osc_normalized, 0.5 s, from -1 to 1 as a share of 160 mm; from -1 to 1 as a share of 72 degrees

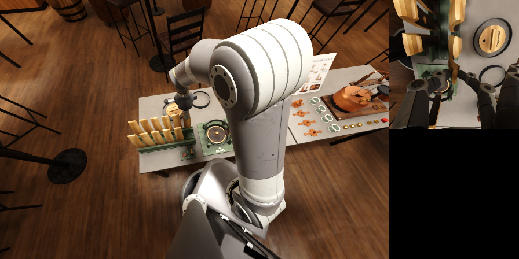R 337 428 251, 0 0 -100, 78 62 0, 12, tips 0 -19 176, 30 122 160, 0 16 179, -30 124 157. Base. Camera -7 185 918, 37 20 -91, 47 -88 0

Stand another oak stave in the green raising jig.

[0.006, -0.007, 0.243, 0.000, 0.000, 0.000, 1.00, 0.000, 0.071, -0.032, 0.000, -0.088, 0.067, 0.000, -0.108, -0.051, 0.000, -0.083, 0.068, 0.000, 0.000, 0.000]
